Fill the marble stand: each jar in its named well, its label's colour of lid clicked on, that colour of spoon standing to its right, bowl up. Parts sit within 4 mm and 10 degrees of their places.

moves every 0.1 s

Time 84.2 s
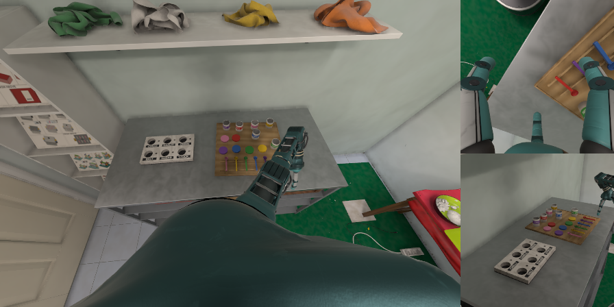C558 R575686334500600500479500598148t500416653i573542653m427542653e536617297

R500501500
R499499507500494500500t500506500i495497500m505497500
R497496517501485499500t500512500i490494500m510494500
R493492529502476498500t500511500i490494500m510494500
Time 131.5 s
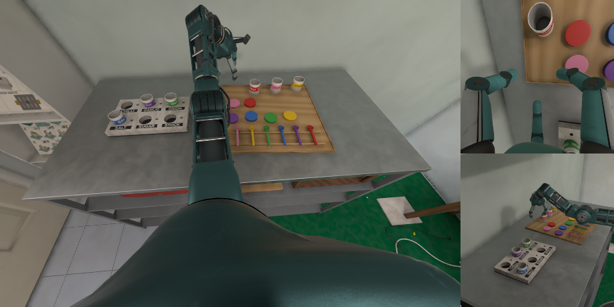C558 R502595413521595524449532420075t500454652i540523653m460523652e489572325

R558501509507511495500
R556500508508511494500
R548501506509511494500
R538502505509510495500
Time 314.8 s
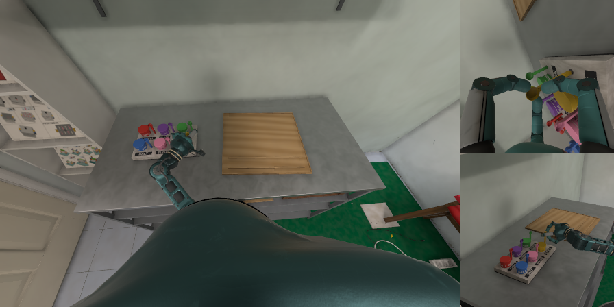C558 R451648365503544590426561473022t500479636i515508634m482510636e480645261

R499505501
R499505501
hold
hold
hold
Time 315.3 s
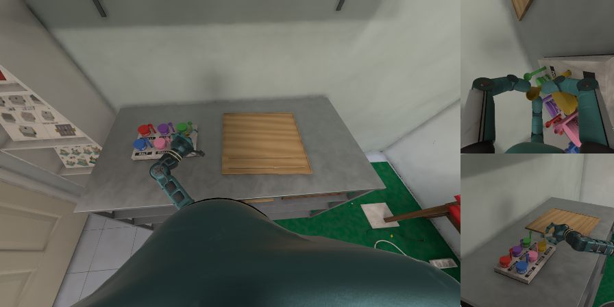C558 R450649366504544590426561473022t500479636i515508634m482510636e480645261

R500505500500500499500
R499510500500500498500
R499512500499500498500
R499511500t500502499m503498499
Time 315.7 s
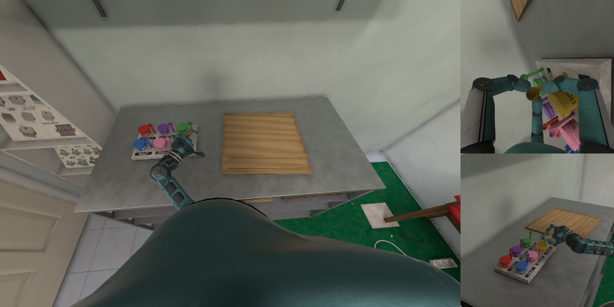C558 R450652366505544589427563472022t500479636i515508634m482510636e480645261

R500507500500500499500t500501500m501499500
Rt500499500m499500500
Ri501501500
Rt500498499i502501500m498501499
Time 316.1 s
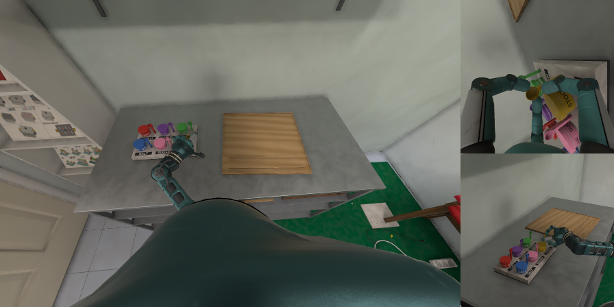C558 R450654366505544589428564472024t500478636i515508634m481511637e480645261

Rt500497499i503502500m498501499
Rt500497500i503502500m497501500
Ri504502500
Ri504502502
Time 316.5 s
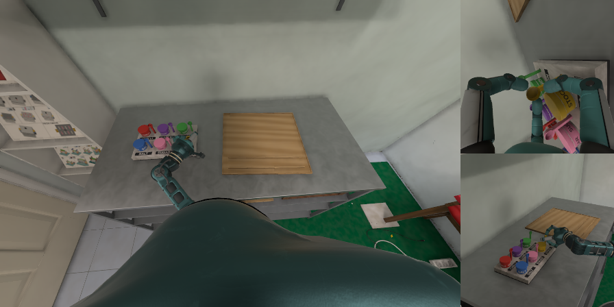C558 R450654366505544589428564472031t500475636i518510634m478512636e480645261

hold
Ri502501502
hold
hold
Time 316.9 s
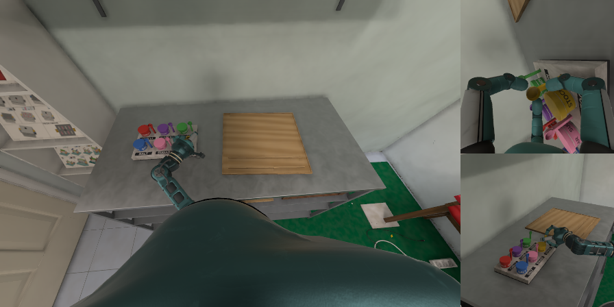C558 R450654366505544589428564472033t500475636i521512636m478513636e480645261

hold
hold
hold
R499492491
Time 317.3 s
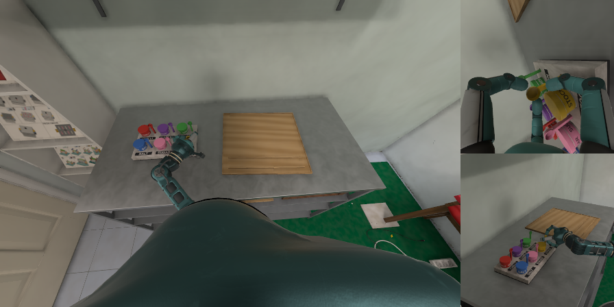C558 R450654366505544589428563472033t500475636i521512636m478513636e480645261

R498481480502499500500
R497474469508496499500
R495470461513493497500t500497500i503502500m498501500
R494468457515492497500t500492502i508505502m493504502
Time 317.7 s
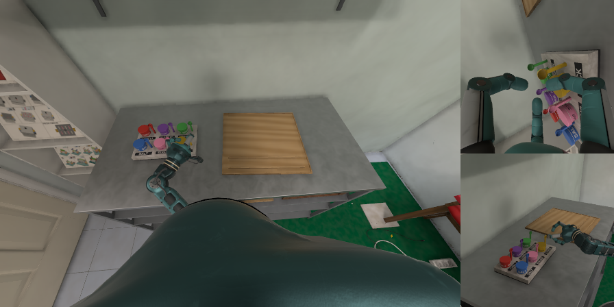C558 R449642353500535594431568475034t500474636i522513636m478513636e485648252

R494469457515492497500t500489507i512507509m488507509
R494473462514492497500t500486515i511506513m490506513
R494476468512493498500t500490512
R496482476509495499500i505503507m495503507
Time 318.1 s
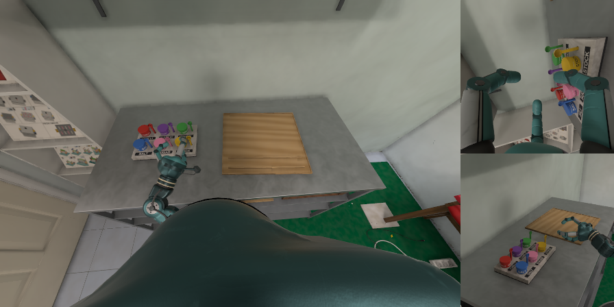C558 R446629336490515598436575482064t500459649i535520648m466520648e495650243

R497488483506496499500t500497503i503502503m497502503
R498495492504498499500t500499500
hold
R500501500
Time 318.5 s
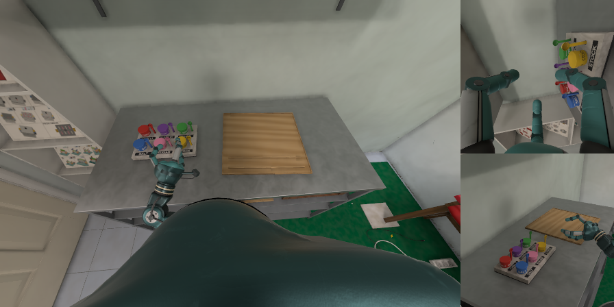C558 R445625332487509599437576484070t500457651i538522651m463522651e497650241

hold
hold
hold
hold
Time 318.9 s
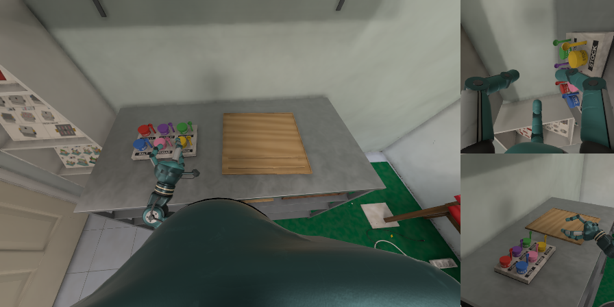C558 R445625332487509599437576485070t500457651i538522651m463522651e498650241

hold
hold
hold
hold
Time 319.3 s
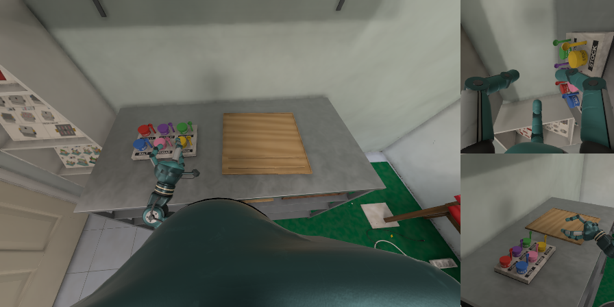C558 R445625332487509599437576485070t500457651i538522651m463522651e498650241

done
